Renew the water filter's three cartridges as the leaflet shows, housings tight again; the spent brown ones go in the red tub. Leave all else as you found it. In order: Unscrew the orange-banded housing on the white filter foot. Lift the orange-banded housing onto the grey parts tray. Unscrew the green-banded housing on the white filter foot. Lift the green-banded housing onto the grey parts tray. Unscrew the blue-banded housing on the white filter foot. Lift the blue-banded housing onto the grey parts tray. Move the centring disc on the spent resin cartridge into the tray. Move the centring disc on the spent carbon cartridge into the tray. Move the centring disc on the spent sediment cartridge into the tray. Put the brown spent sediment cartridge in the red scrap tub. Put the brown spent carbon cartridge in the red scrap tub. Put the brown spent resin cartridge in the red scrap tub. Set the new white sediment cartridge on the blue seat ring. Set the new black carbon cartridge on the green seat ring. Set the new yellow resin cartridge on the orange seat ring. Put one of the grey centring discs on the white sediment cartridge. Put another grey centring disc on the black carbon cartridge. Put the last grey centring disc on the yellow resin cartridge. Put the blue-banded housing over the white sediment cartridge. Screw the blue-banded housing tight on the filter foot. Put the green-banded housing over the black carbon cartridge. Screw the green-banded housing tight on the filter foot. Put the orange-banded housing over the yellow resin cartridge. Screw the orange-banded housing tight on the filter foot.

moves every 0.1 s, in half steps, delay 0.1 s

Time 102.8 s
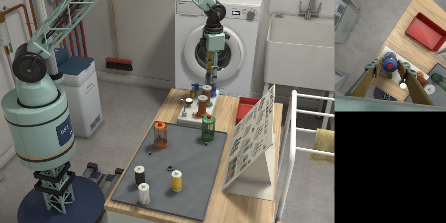C534 R552722662500600500525500403057e462565640

R500498500500416500500
R499498498500414500500
R499498498500414500500
R499496498500416500500
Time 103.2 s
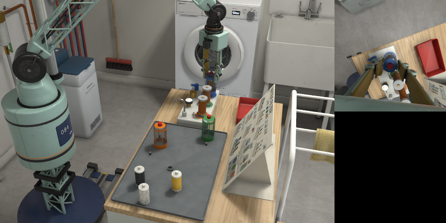C534 R552722662500600500577500436057e462565640

R500496500499416498500
R499496498499414498500
R499496498499414498500
R499496498499414498500
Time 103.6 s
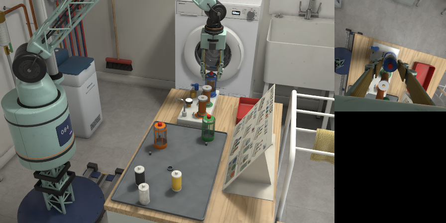C534 R552722662500600501600500492057e462565640

R499496498499416498500
R501496497499416498500
R501496497499416498500
R502496499499414498500
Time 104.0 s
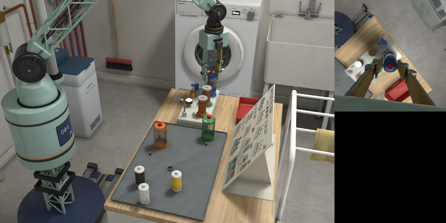C534 R552722662499600500586501551057e462565640

R502496499499414498500
R502496499499414498500
R500496500499418498500
R500498500499432498500
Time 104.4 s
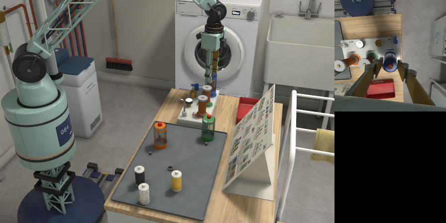C534 R552722662499600500541500591057e462565640

R500498500499450498500
R500500500500474500500
R500500500
hold
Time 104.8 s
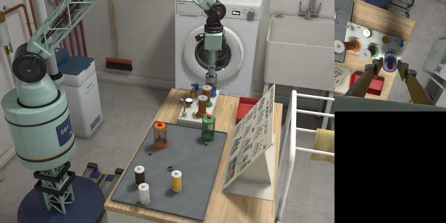C534 R552721662500600500511500599057e462564640

R500498500500500500500
R500498500
R500486500
R500468500
R500436500500506500500
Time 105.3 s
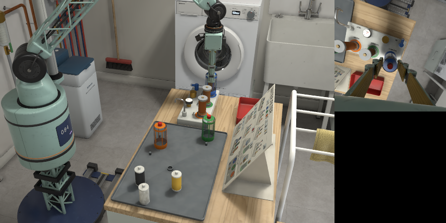C534 R552721662500600500511500599057e461564640

R500410500500514500500
R497396499501524502500
R498400494501532502500
R498422473501536502500
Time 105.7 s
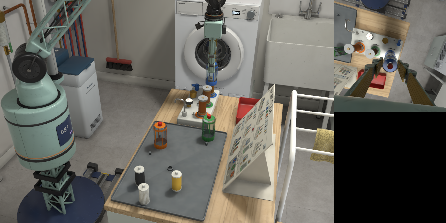C534 R552704662501600500521500598057e454557638

R495446446501536502500
R492470414501534502500
R486486392501534502500
R484494382498534501500
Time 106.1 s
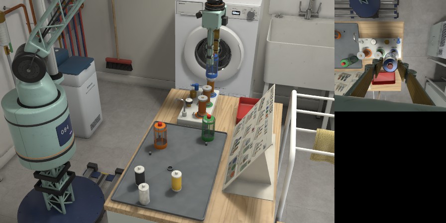C534 R551692652500600500544499590057e449551632

R484498382498534501500
R487500383496534501500
R487500383496536501500
R485500384496534501500
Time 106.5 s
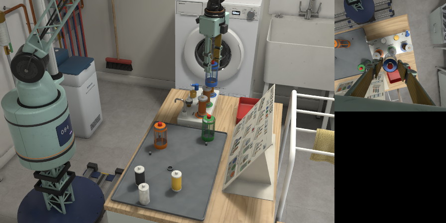C534 R548691628500600501565499576057e446548619

R485502384496534501500
R485504384498534501500
R485508384498536501500
R485510384498534501500
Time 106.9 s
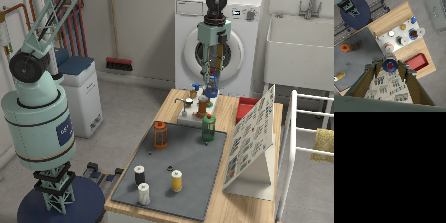C534 R546692604500600501582499557057e444546608

R485510384496534501500
R485512384496534501500
R486516388496534501500
R490530404496534500500
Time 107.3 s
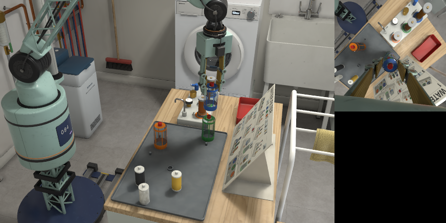C534 R543694580500600502594500535057e444547596

R492548420496534500500
R491572435496536500500
R492592443497534499500
R495598451497534499500
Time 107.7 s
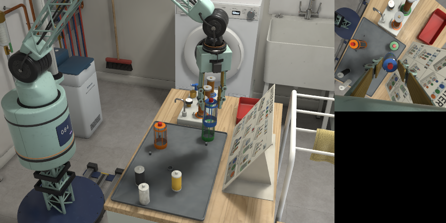C534 R541703562500600501599500511057e447551586

R496592459497534499500
R496582472497534499500
R498574482497534499500
R500558494497528499500
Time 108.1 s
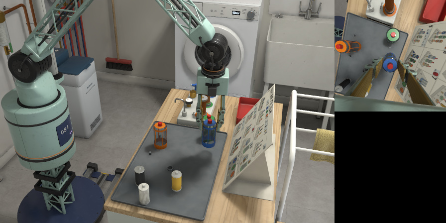C534 R540722553500600501599501486057e455560579

R499546498497520499500
R499530503
R501520502
R501508502500500500500
